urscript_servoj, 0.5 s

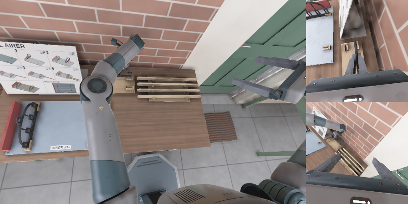R joints 101 59 -48 136 -90 90 42, 508 -225 1390, 71 33 -62, 53 -83 16, 128. L joints 88 14 -103 51 -110 96 124, 792 276 994, 3 53 -85, 100 -7 0, 10. Torso joints 794. Base. Camera 279 232 1755, 34 -22 -92, -14 -97 18
servoj([1.7612, 1.0383, -0.8380, 2.3807, -1.5753, 1.5784, 0.7274]) # right
rq_move(0) # right
servoj([1.5277, 0.2426, -1.7978, 0.8896, -1.9182, 1.6711, 2.1691]) # left
rq_move(236) # left
set_torso([0.794])
set_base([0.000, 0.000, 0.0000])

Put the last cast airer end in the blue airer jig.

servoj([1.7625, 1.0379, -0.8376, 2.3827, -1.5744, 1.5792, 0.7298]) # right
servoj([1.5454, 0.3177, -1.8033, 1.0661, -1.9297, 1.6757, 2.2014]) # left
rq_move(255) # left
set_base([0.000, 0.000, -0.0004])
